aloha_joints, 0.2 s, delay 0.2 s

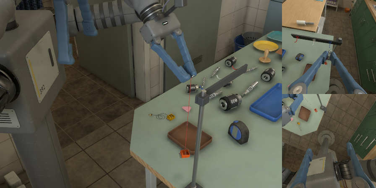R joints 142 43 -84 110 -95 145 -151, 290 -178 478, 0 0 -100, -12 -99 0, 124. L joints 94 16 -64 107 -143 101 15, 534 -105 359, 52 -48 -71, -68 -73 0, 8. Camera 491 -741 745, -10 81 -57, 99 10 -4
[1.633, 0.285, -1.118, 1.871, -2.491, 1.760, 0.256, 0.06, 2.473, 0.758, -1.475, 1.923, -1.654, 2.524, -2.638, 1.00]

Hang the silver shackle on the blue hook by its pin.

[1.627, 0.274, -1.124, 1.847, -2.495, 1.747, 0.248, 0.04, 2.473, 0.759, -1.475, 1.923, -1.655, 2.524, -2.638, 1.00]
